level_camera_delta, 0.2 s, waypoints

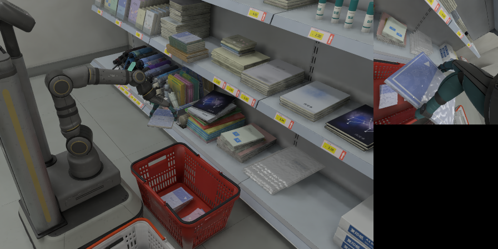R -105 829 1281, 0 100 -7, 99 -1 -16, 81, tips 13 -18 99, 18 95 101, 4 95 103. Base. Camera 1378, 0 56 83, 100 0 0

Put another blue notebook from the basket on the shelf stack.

R481414527500464499500t500523506i499481505m500491501 B500500500
